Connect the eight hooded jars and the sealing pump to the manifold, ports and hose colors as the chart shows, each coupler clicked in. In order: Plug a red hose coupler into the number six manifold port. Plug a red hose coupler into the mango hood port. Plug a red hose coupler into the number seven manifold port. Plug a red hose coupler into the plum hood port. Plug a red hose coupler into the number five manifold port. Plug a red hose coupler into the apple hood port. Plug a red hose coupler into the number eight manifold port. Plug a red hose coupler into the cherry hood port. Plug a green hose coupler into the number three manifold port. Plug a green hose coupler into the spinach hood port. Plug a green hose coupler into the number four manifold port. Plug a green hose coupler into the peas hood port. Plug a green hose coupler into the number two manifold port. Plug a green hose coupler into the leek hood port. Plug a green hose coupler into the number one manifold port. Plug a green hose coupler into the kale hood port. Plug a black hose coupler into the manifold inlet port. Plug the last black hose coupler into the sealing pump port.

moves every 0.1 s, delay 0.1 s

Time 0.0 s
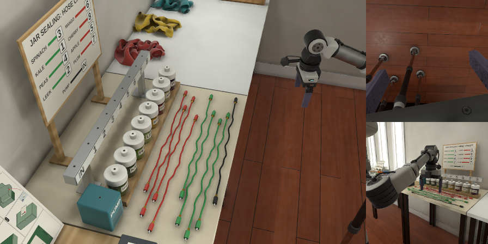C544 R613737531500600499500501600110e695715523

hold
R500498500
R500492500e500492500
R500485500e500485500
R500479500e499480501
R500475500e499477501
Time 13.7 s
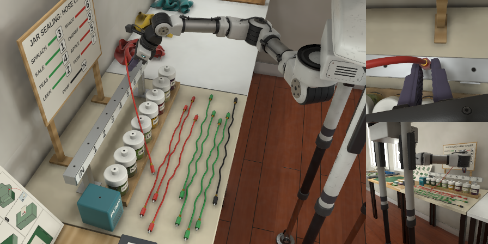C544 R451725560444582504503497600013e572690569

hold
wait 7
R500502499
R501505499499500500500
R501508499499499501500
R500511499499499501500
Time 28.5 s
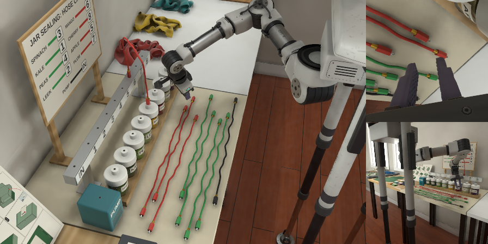C544 R508757560523590538438483577026e572669567

R512508523512479486500e489491494
R511507523513479487500e489492494
R510508522514479487500
R509510520514480487500
R506516515513483488500
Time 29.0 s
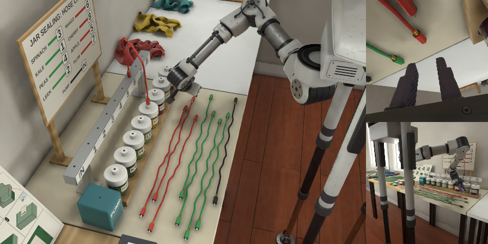C544 R514762572523570567410489542026e566667564

R504520510511486488500
R502519505508491490500
R501515501504495493500
R500508500502497496500
hold
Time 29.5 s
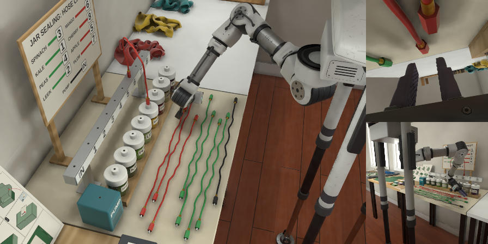C544 R515770575522557579404500526026e558673562

hold
R500500500
R500501500
R500506500
R500511500
R500513500500501500500
R500511500e495507498
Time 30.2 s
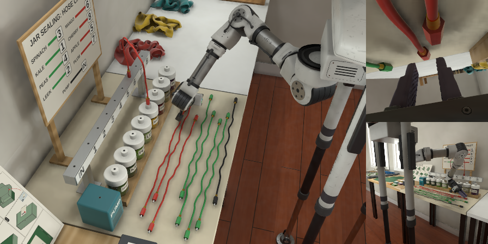C544 R515773575522557579404500526026e557676562

R500506500
R500502500
hold
R500500500500500500474
hold
hold
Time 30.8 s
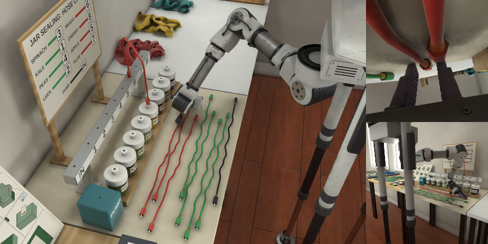C544 R515776575522557579404500527026e556677561

hold
hold
hold
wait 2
R500493500499501501500
R500485500498502503500
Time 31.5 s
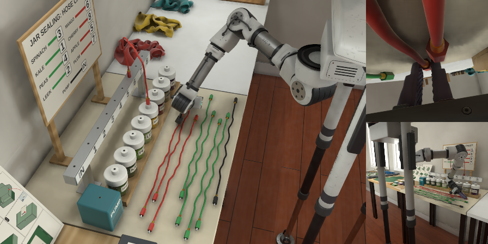C544 R515775575522558579404500527013e556676561

R499476500496504506500
R498470500493506509500
R495469500490510513500e528475508
R492472501487513516500e530480508
R490475502485515519500e534485509
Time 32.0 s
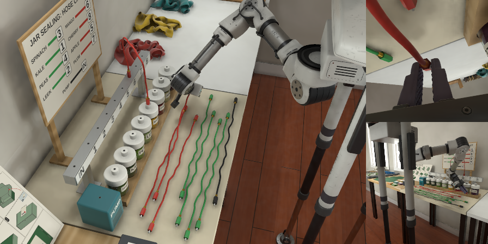C544 R513760575520573565411486543013e569665565

R489476502485515520500
R488476501485515520500
R487476501484515521500
R487475501484516521500
R487475502484516520500
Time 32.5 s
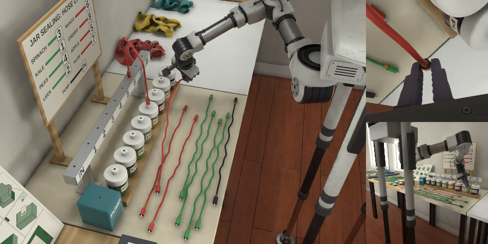C544 R506746575502593537437473572013e588662570

R487475502484515520500e531504504
R487474501484515521500
R486473502485515521500
R485473503485515521500
R483474502485515520500
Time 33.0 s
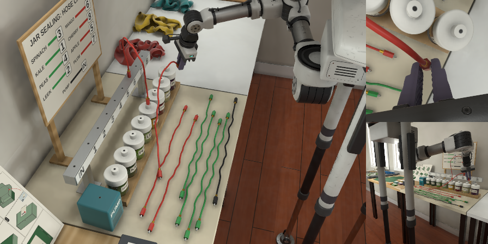C544 R499733576475596515468478592013e602666571

R478476502485515519500e513515502
R466482501487513517500e496516503
R453488501489510515500e480516503
R445496500491508511500e465514502
R443501500494506508500e457514500
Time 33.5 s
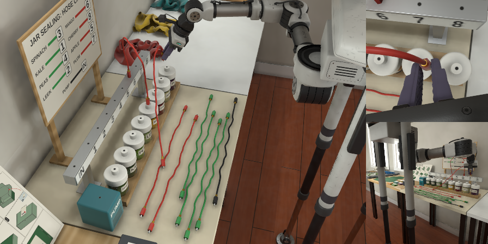C544 R477724577447585501497497600013e599676573

R447504499497504505500e456510497
R456506499499502503500e460507495
R468505500
R480504500
R490502500
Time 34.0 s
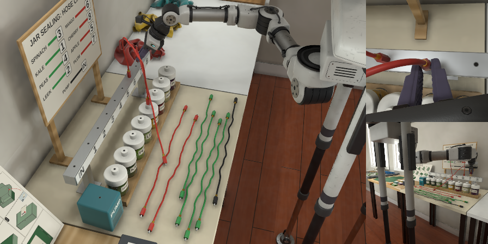C544 R456726577443582500501500600013e580680571

hold
hold
hold
hold
hold
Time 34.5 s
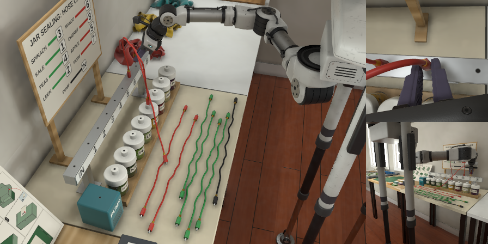C544 R456726577443582501501500600013e579680571

hold
hold
R501503500
R501506500500500501500
R500509500
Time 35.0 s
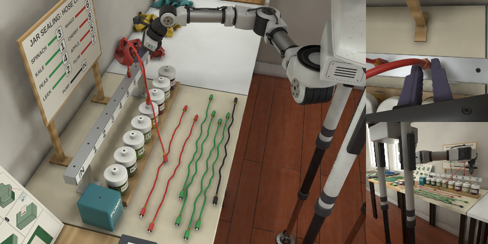C544 R456727577443582501501500600013e580681571

R500511500
R500512500
R501512500
R500514500
R500514500
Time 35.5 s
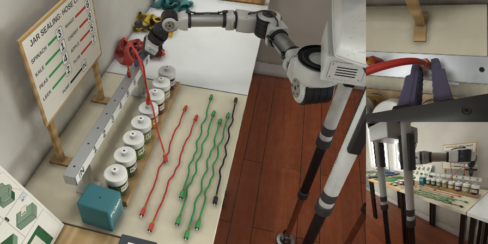C544 R456731577441580501501500600013e581684571

R500513501
hold
R500504500e499498501
R500499500e499494500
R501498500e499495499
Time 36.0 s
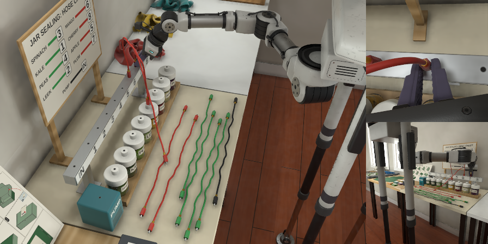C544 R456732577442581501501500600013e580683571

R501497500e500499500
Re501499500
hold
hold
R501498500500500500513
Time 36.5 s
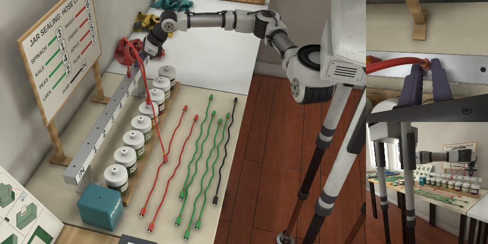C544 R456732577442582501501500600013e580683571

hold
hold
hold
hold
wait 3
R500500500
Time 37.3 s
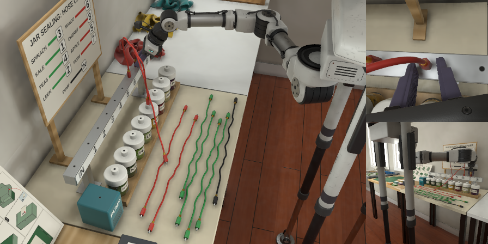C544 R456731577442582501501500600026e580683571

R501499500
R506499500
R514498500
R527496501e527497505
R540495500e540495506
R550496500e551496504
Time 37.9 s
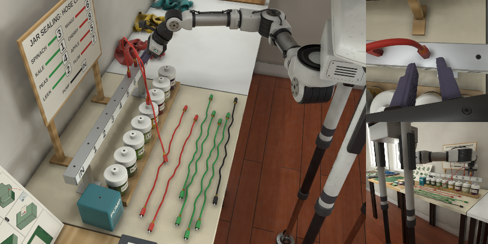C544 R465730577442582501501500600026e592682573

R556498500e557496501
R557500498499500499500e555500498
R552499493498501499500e551498495
R540506481496504498500e537497494
R525513469493507496500
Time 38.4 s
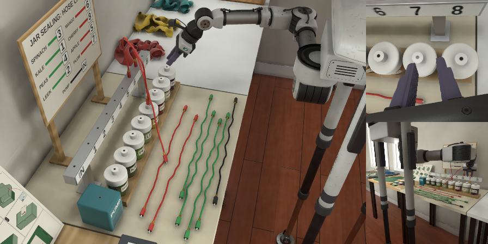C544 R493729575442582501503502600026e619680572

R510517456490511495500
R501520447488513494500
R497522443488514494500e476498504
R496522443488514494500e471502504
R496521442488514494500e469507504
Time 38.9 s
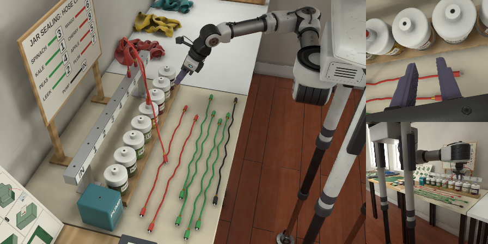C544 R497739548450587496526519595026e611680573

R497521442487514494500e468510503
R496521443487514494500
R496521443487514494500
R496522442487514494500e459522496
R496521443488514494500e460522495
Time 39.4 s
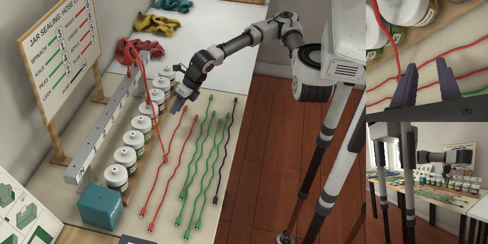C544 R494751517458590488553535577026e592689573

R495522446488514494500e461527492
R494523452489513495500e465531489
R492526464490511495500e474531489
R491527476492510496500e482527490
R492522487494507498500e490520492
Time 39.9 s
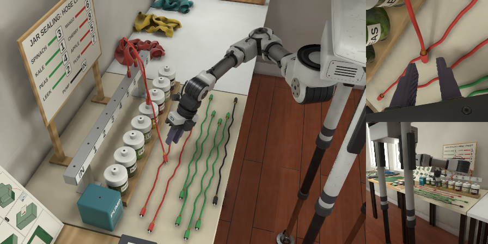C544 R491762493463591480571542556026e576702569

R494514493496504499500
R497507498
hold
hold
hold
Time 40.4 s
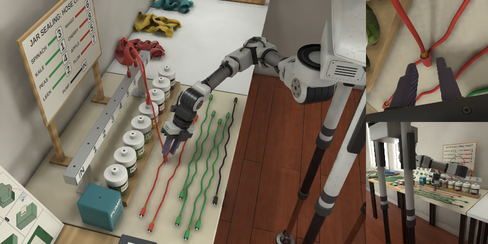C544 R489769489464590477576543548026e574708566

R498503500
R497506499499499500500
R496510497
R495512497
R495510497
R497506498
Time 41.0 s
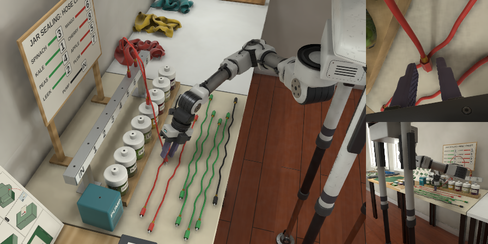C544 R487773488464590476576543549026e572711565

R499503499
hold
hold
R500500500500500500474
hold
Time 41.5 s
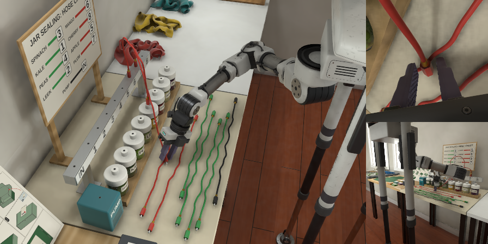C544 R486775487464590476576543549026e572712565

hold
hold
hold
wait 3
R500493502501499500500
R499485505502499501500
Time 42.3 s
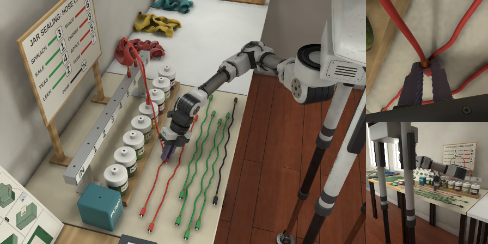C544 R486775488464590476576543549013e571711565

R499476513504498502500e502478507
R499470522507497503500
R502470536510496505500
R504473548512495507500e529470513
R506477558514495508500e538470513
